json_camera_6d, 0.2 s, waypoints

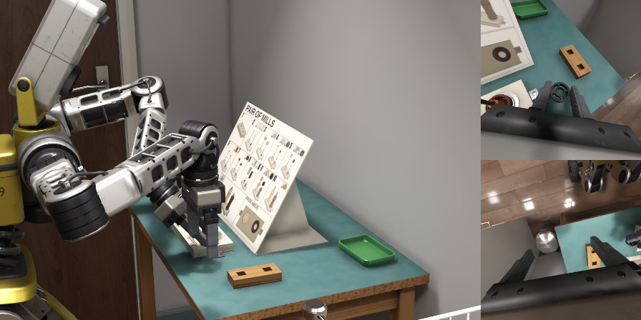R -73 157 1485, 2 95 31, -34 -28 90, 110. L -75 172 1723, 71 70 -4, -35 30 -89, 36. Base. Camera 773, -2 -95 -31
{"right": {"position": [-0.073, 0.157, 1.485], "rotation": [-0.940, 0.128, -0.317, -0.341, -0.284, 0.896], "gripper": 0.110}, "left": {"position": [-0.075, 0.172, 1.723], "rotation": [0.610, -0.644, -0.463, -0.352, 0.303, -0.886], "gripper": 0.036}, "base": [0.000, 0.000, 0.000]}

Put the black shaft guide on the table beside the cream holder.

{"right": {"position": [-0.073, 0.156, 1.485], "rotation": [-0.940, 0.127, -0.317, -0.341, -0.285, 0.896], "gripper": 0.110}, "left": {"position": [-0.074, 0.213, 1.728], "rotation": [0.597, -0.643, -0.480, -0.384, 0.295, -0.875], "gripper": 0.026}, "base": [0.000, 0.000, 0.000]}
